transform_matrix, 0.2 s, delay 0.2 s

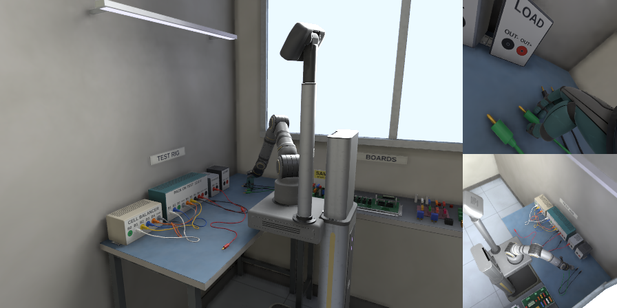R 430 -334 12, 6 9 -99, 77 -63 -2, 19, tips 13 23 104, 18 55 105, 4 54 104. Base. Camera -375 1213 625, 50 -84 -22, -86 -51 -2
matrix: 0.632 0.773 0.055 0.430 0.767 -0.635 0.094 -0.334 0.108 -0.017 -0.994 0.012; gripper: 0.019; thumb: 0.013 0.023 0.104; index: 0.018 0.055 0.105; middle: 0.004 0.054 0.104
base: 0.000 0.000 0.000

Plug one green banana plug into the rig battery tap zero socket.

matrix: 0.636 0.770 0.049 0.428 0.764 -0.637 0.097 -0.334 0.106 -0.024 -0.994 0.008; gripper: 0.010; thumb: 0.013 0.028 0.104; index: 0.018 0.051 0.105; middle: 0.004 0.051 0.105
